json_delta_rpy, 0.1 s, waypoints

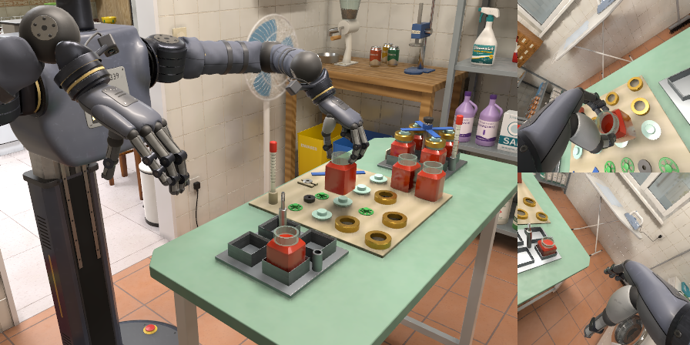R 490 -225 287, 0 0 -100, 94 34 0, 96, tips 15 -12 123, 21 106 124, 4 106 125, -13 107 122, -28 104 102. L 533 325 154, 1 0 -100, -100 -8 -1, 40, tips 15 -19 124, 24 -73 125, 6 -74 125, -10 -42 56, -22 -41 51. Base. Camera 990 -634 557, -54 74 -39, 81 59 -1

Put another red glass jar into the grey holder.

{"right": {"position": {"x": -0.7, "y": -0.7, "z": 0.2}, "rotation": {"roll": 0.0, "pitch": -0.1, "yaw": 0.0}}, "left": {"position": {"x": -31.6, "y": -43.4, "z": -0.2}, "rotation": {"roll": -0.2, "pitch": 0.3, "yaw": -0.1}, "grip": 0.27, "thumb": {"thumb_x": 1.3, "thumb_y": -20.8, "thumb_z": -5.4}, "index": {"index_x": -1.1, "index_y": 10.6, "index_z": -2.1}, "middle": {"middle_x": -0.5, "middle_y": 10.7, "middle_z": -3.2}, "ring": {"ring_x": 0.5, "ring_y": 1.2, "ring_z": 1.1}, "little": {"little_x": 0.6, "little_y": 1.0, "little_z": 0.6}}}
